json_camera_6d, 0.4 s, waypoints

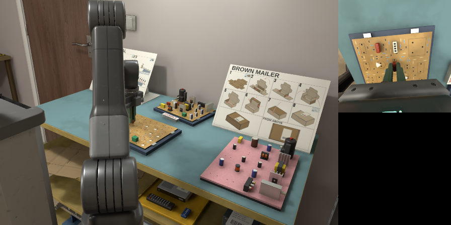R -164 31 1187, -3 92 40, 60 -30 74, 9. Base. Camera 568, 3 -91 -41
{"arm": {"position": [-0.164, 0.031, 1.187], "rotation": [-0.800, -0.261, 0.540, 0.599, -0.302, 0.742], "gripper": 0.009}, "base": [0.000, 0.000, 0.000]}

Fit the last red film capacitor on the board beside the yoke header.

{"arm": {"position": [-0.165, 0.042, 1.192], "rotation": [-0.800, -0.269, 0.536, 0.599, -0.309, 0.739], "gripper": 0.006}, "base": [0.000, 0.000, 0.000]}
